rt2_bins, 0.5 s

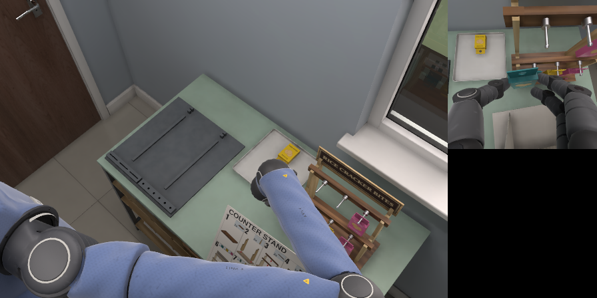R 658 -498 265, 44 -18 -88, -34 -94 2, 44, tips 0 -35 176, 15 36 178, -15 28 176. Base. Camera 19 -694 1620, 43 31 -85, 52 -85 -4

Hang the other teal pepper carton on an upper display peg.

0 142 91 127 126 94 125 206 128 128 128 128 128 128 128 128 128 128 128 128
